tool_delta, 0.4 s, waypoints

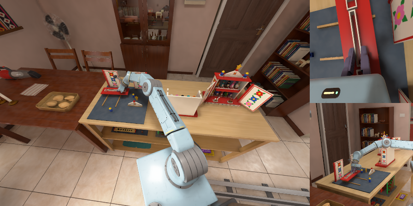R -335 639 724, -71 71 3, 4 0 100, 15. Base. Head -19 49. Camera 710, 0 76 65, 100 0 0

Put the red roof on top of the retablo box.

R480469395538500462485 B500500500
